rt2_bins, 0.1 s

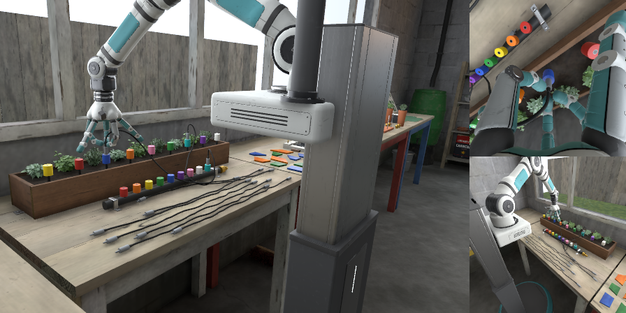R 639 199 173, 0 0 -100, 100 1 0, 18, tips 0 -18 132, 110 -36 132, 10 14 132, -10 14 133, -113 -37 129. Base. Camera -385 826 455, 59 -77 -25, -78 -62 5

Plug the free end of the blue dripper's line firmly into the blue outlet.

0 129 125 138 128 128 123 220 128 128 128 128 128 128 128 128 128 129 127 128 128 128 128 128 128 128
